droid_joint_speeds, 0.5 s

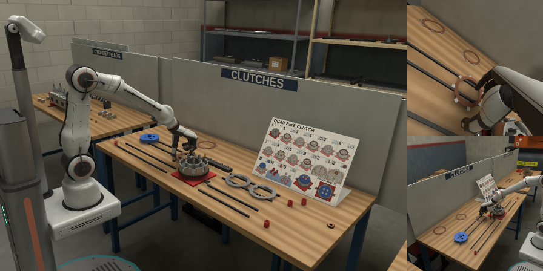R joints 6 3 123 9 22 -25, 601 -16 41, -1 0 -100, 100 3 -1, 61, tips 22 9 177, 21 122 178, 9 62 105, -14 57 94, -30 56 84. Torso joints 389. Base. Camera -361 -1243 755, 62 69 -36, 75 -66 2

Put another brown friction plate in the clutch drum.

[-0.20, 0.02, -0.03, -1.34, 0.11, 1.80, 0.33, -0.001, -0.029, 0.001, 0.000, 0.025, 0.000, 0.000, 0.000, 0.000, 0.000, 0.000, 0.000, 0.000, 0.000, 0.000, 0.000, 0.000, 0.000, 0.000]
